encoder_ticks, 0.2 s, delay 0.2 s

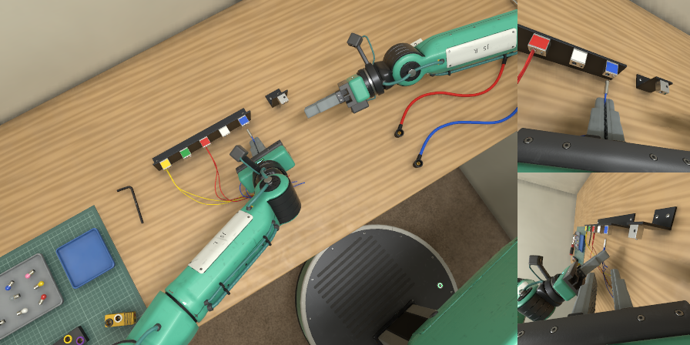R joints 74 51 -96 111 -62 11 20, 573 -50 102, 30 89 -35, 26 -43 -87, 21. L joints 83 40 -106 118 27 -55 -81, 601 80 51, 66 -31 -69, -16 -95 27, 1. Torso joints 633. Camera 404 248 931, 16 -15 -98, -64 -77 1
2887,2623,960,3315,1345,2174,2280,21,2989,2504,844,3393,2361,1422,1130,1,633

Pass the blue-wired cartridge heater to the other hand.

2888,2623,960,3315,1345,2174,2281,21,2991,2501,845,3383,2366,1428,1125,0,633
